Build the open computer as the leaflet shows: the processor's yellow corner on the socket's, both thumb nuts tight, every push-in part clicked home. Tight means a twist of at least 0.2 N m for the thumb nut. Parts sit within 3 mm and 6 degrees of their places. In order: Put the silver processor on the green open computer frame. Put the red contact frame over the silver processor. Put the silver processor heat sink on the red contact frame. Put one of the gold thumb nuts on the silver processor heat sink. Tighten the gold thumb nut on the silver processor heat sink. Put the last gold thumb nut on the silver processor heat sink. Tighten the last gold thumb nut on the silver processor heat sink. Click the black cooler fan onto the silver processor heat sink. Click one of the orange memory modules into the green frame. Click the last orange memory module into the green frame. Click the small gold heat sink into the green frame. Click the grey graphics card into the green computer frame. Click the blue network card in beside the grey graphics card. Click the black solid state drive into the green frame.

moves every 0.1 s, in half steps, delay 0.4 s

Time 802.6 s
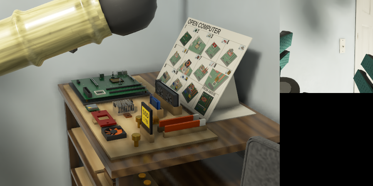C520 R414565571414529542450472418112e490523433

hold
B500500505
B502500518
R497500503 B504500535
B505500550
B505500560
R496500502 B506500565
B506500565
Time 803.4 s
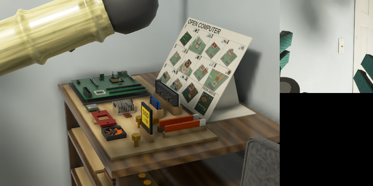C520 R410565574413529539453472416112e491523437

B506500560
B505500550
B503500536
R503498497 B502500518
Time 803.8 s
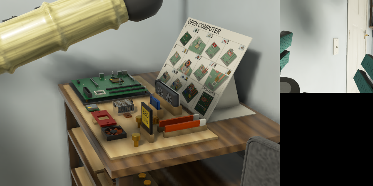C520 R388565592406529520472472408112e496523476

hold
hold
hold
hold
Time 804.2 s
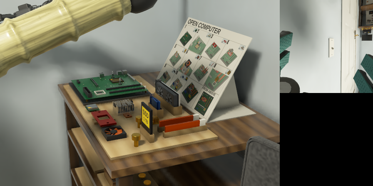C520 R375565598405529509482472406112e495523494

B500500500
R501502499501500499500
R503504497507498496500
R501508496513494493500e496486499
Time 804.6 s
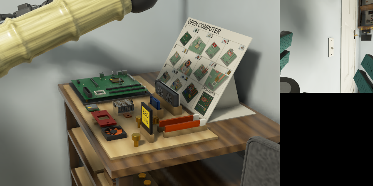C520 R375565598405529510482472406112e495523495

R504512493517492488500e491476497
R508516491524488484500e490472496
R511520488529484481500e489468495
R515524487532482478500e486462495
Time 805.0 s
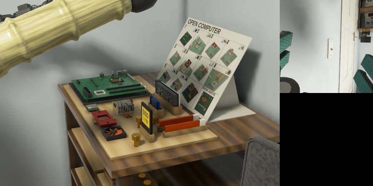C520 R375566598405531509483476405112e495523495

R519526485535480475500e483456492
R524528484537476472500e480450489
R528528482540470469500e477446489
R536528482543466466500e474444487
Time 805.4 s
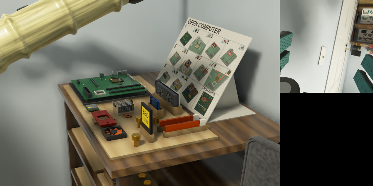C520 R378570596409540507491496400112e493518494

R545528482543464466500e473440482
R550526479541460465500e471438481
R556524479541456462500e467436480
R560522480539454462500e464436480
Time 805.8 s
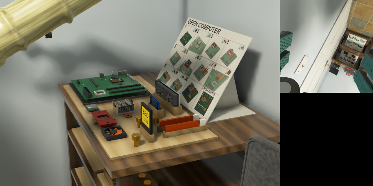C520 R383576592418557504513526404112e490508492

R566518480536452462500e461436477
R570512478533450462500e460438476
R573508478529448461500e461440474
R574504477524448463500e460442476
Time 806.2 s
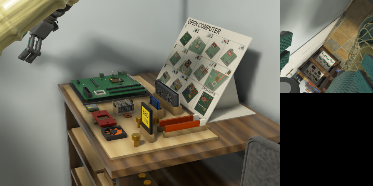C520 R397583587436577502554547430112e483493486

R574498477520450464500e460444473
R574494477517452467500e460450473
R573490478513454469500e461452474
R566488480509458470500e461458477
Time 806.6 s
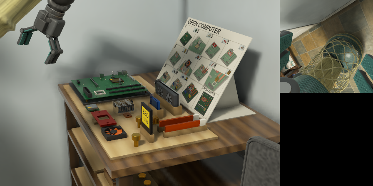C520 R411585583456590502583542464112e477484482

R560486480506462473500e464462480
R555484480504466476500e468466481
R549484483502470477500e471470484
R541486486501474482500e474476487
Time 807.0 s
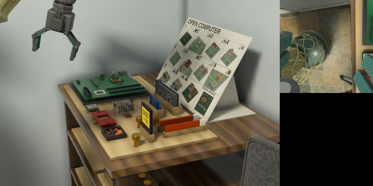C520 R429583577479598501598521505112e468472474

R532488489500480486500e478482488
R524490492500486489500e484486491
R515494493498490493500e489490495
R507496496
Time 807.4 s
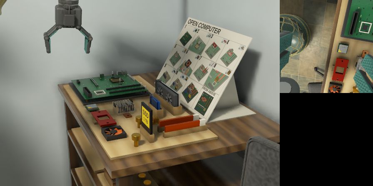C520 R440580573494600501596505528112e463466469

hold
R499500501501500499500
R499500501
hold
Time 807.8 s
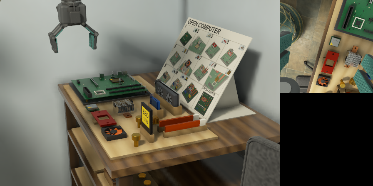C520 R444579572499600500593501536112e461464468

hold
R514520500500500500460
R530544495500500500460
R539568493500502500460
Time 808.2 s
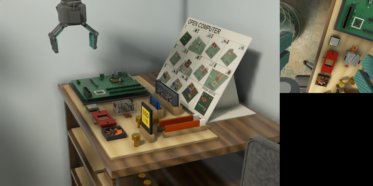C520 R444579572500600500593500536112e460464468

R542584493500502500460e530530526
R534594493499502499477e531534535
R525594494
R515584495
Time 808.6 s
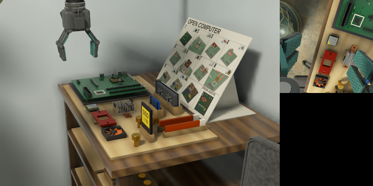C520 R448585571500600500593500536078e462466469

R506568497
R501550499
R500534500
R500516500
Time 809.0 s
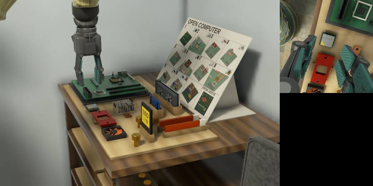C520 R455605570500600499594500535047e468473476

hold
hold
R497500500
R499502501
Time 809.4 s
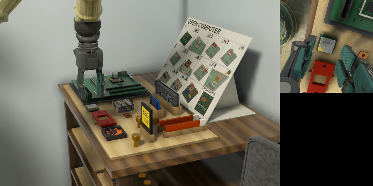C520 R456615570500600499594500535047e469476483

R499512501500498500500
R497524503e510516512
R497534503e510520518
R499536501e508516521
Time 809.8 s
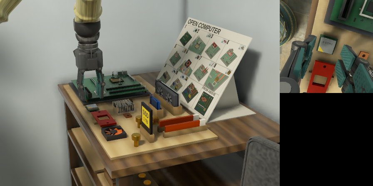C520 R455615570501600500594500535047e469476484

R500530500e503512520
R499522499501498501500e500508514
R499512499e500504506
R500504500500500500500e500502503
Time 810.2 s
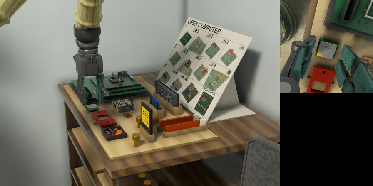C520 R455621570501600500593500536047e471479486

hold
hold
R500498500500500500460
R500498500500500500460
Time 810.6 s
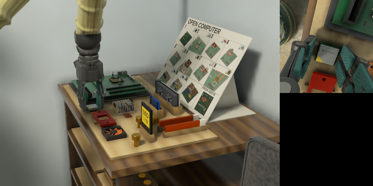C520 R455625570500600500593500536047e471481489

R500500500500500500460
R499502499500500500490
R500500500500500500490
R500500500500500500490
R500498500
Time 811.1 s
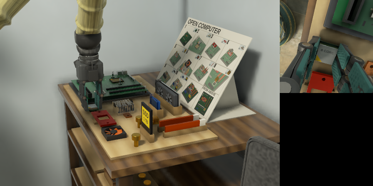C520 R455625570500600500593500536033e471481489

R499480501
R500458508500504500500
R508436529500522500500
R516428556500540500500e475478506
R521442583499558499500e467486538
R527466600499572499500e458496568
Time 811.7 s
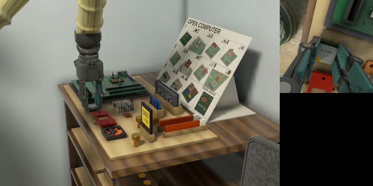C520 R455624571500600500593500536032e471480488

R530484608500578500500
R531494609501580499500
R533500608501580499500
R531502609501580499500
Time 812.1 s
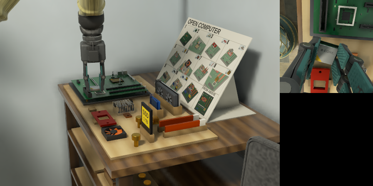C520 R459609584500600499600500501032e463476494

R530504608503578497500e457538589
R530508602503574497500
R524522583501562499500
R519534562501546499500
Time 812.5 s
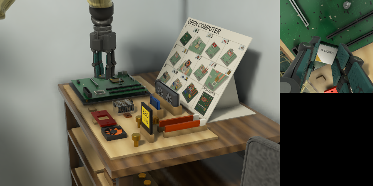C520 R466608608500600499583500444032e453481515

R512538536503528497500
R507534515503512497500
R501520501503504500500
hold
